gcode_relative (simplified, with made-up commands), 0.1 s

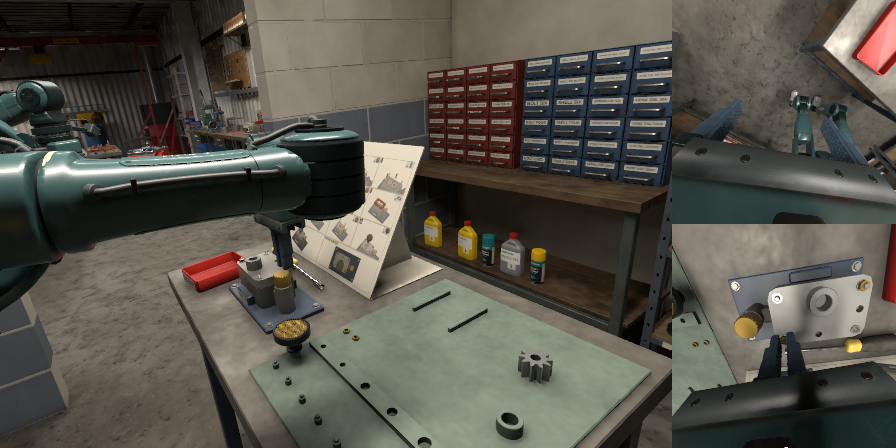R 485 -138 81, 0 0 -100, 30 95 0, 9. L 337 319 214, 0 0 -100, 0 -100 0, 110. Base. Camera 11 -631 376, 75 57 -33, 58 -81 -10

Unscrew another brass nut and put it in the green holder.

T1 G91 G1 X0.0 Y0.0 Z0.0 A0.0 B0.0 C13.0 S0.0
